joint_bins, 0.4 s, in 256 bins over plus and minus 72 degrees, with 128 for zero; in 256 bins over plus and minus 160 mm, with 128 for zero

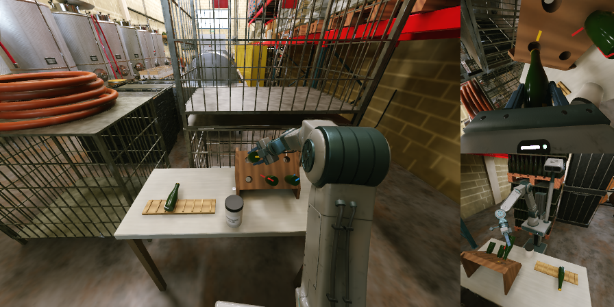R joints -2 23 -6 97 57 49 7, 656 111 1082, 41 58 -70, -54 -47 -70, 50. Torso joints 491. Base. Camera 13 159 1523, 83 8 -55, 10 -100 0

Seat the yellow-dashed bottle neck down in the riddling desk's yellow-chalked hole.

128 137 129 120 129 127 128 82 128 128 128 128
